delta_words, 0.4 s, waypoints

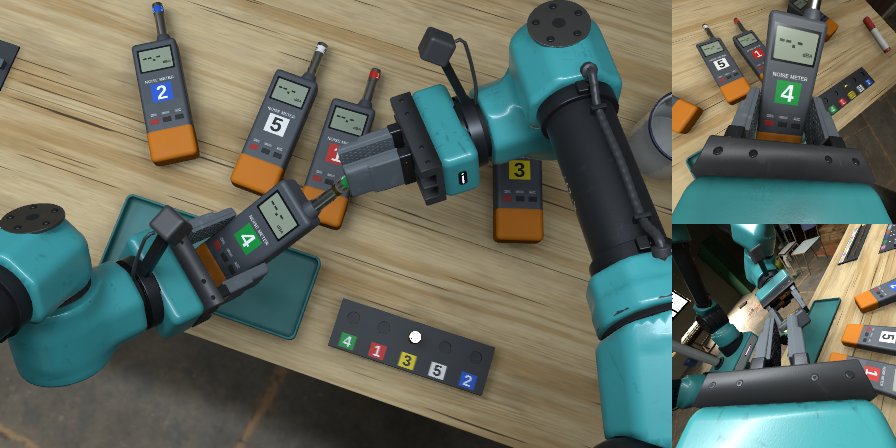R 19 713 204, -95 8 -30, -24 41 88, 12. L -101 792 142, 75 49 45, 52 0 -86, 55. Camera 920, 0 98 21, 100 0 0

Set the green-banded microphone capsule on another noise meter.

R left 4 down 3 near 3 close 4 L right 0 tipaway 0 close 10
